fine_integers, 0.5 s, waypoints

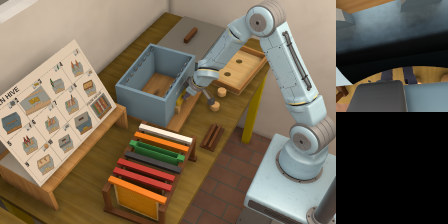R 569 -84 76, 45 4 -89, 9 -100 0, 17. Camera 94 917 1125, 34 -61 -72, -87 -49 0
56897,-8443,7650,-30379,-1338,-7202,1697

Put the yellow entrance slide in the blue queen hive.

56878,-8444,7441,-30364,-1315,-7236,2731
